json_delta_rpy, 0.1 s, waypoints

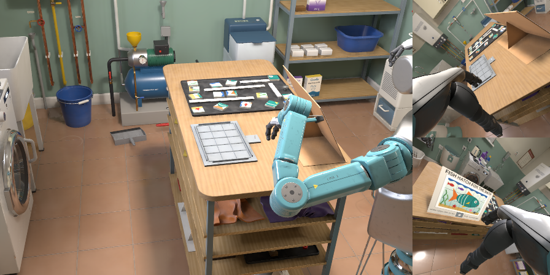R 360 -401 362, 0 0 -100, 92 38 0, 96, tips 15 -12 123, 21 106 124, 4 106 125. L 440 270 227, 0 0 -100, -92 39 0, 96, tips 15 12 123, 23 -106 124, 6 -106 125. Base. Camera -359 1356 1050, 62 -59 -52, -68 -74 2

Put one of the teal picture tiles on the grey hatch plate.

{"right": {"position": {"x": 0.9, "y": 0.4, "z": 0.2}, "rotation": {"roll": -0.1, "pitch": 0.1, "yaw": 0.0}}, "left": {"position": {"x": 0.6, "y": 0.3, "z": -0.5}, "rotation": {"roll": 0.0, "pitch": 0.1, "yaw": 0.6}, "middle": {"middle_x": -0.1, "middle_y": 0.0, "middle_z": 0.0}}, "base": {"forward": 12.8, "left": 80.1, "turn_left": -5.0}}
